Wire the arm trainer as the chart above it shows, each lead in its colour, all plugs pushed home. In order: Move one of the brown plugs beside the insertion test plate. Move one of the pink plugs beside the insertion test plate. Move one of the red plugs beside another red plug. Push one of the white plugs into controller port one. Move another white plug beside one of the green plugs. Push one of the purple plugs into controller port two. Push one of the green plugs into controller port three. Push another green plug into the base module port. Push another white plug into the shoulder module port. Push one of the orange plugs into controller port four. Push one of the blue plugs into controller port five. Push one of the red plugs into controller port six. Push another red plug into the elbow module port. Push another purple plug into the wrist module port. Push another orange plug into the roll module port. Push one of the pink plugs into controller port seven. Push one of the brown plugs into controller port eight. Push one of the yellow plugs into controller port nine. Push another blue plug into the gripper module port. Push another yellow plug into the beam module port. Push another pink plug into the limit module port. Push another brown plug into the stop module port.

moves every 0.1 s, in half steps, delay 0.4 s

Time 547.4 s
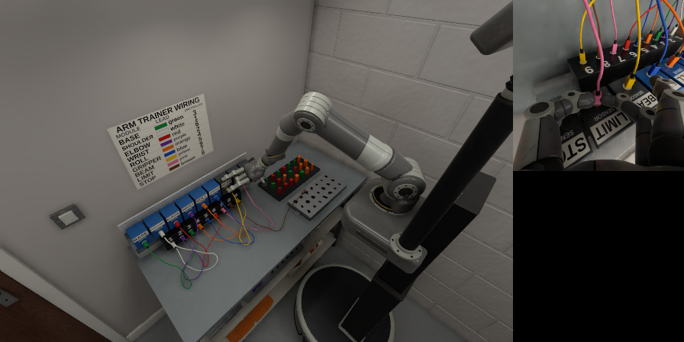C542 R474725474435576502437448443006t500483656i530595676m500512660r470614666e541592420

R496500502t500509496m500484491r500496503
R498500500500500500500t500499500m500499500r500501500
R500500500t500498500m500501500r500499500
Rt500497500m500502500r500501499
R498500500t500497499m500503499r500499500
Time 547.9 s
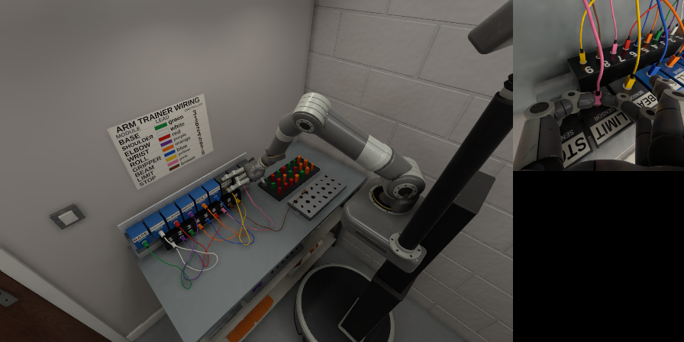C542 R474725474435576502437448443006t500483656i530595676m500512661r470614666e540592419

Rt500495500i500509496m500507499r500504497
R498504498506502503500t500495501i500516491r500508494
R498506496513504509500t500497501i500517490m500504500r500508493
Rt500501501i500516489m500501500
R502500498i500513491r500505495
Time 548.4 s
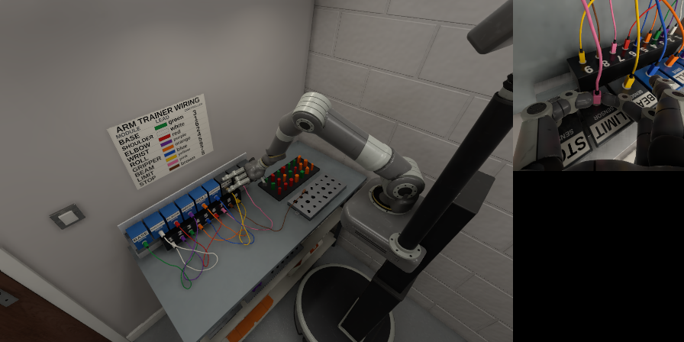C542 R474724473435576502437448443013t500479656i530595676m500515661r470612667e541592419

Ri500510493r500504497
Ri500507495r500505496
Rt500504501m500495500r500508493
R498500500t500505500
Rt500499500m500495500
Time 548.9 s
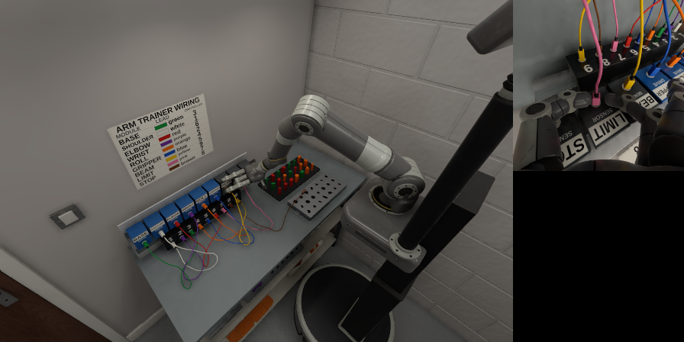C542 R473725473432573507438449441020t500477658i530620661m500520660r470616664e540593416

R498500500t500498500m500495500
Ri500502498m500495500
Rm500495500
Rm500494500
Rt500505498i500502498m500495497r500502498
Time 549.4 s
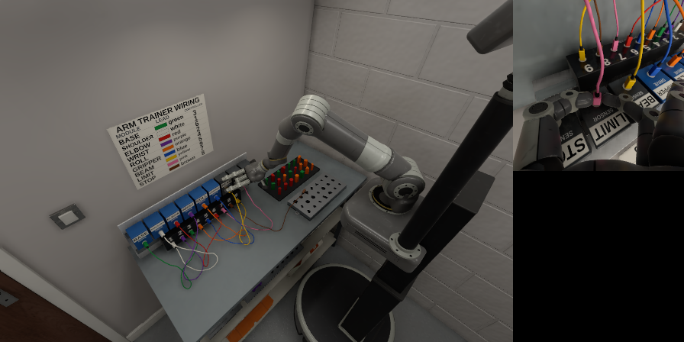C542 R473725473432573507438449441013t500479658i530623659m500515660r470622659e539593416

Rt500512494i500499501m500485490r500499501
Rt500518490i500495504m500477482r500495504
Rt500519489i500492506m500474480r500492506
Rt500519490i500491507m500473481r500491507
Ri500492506r500492506
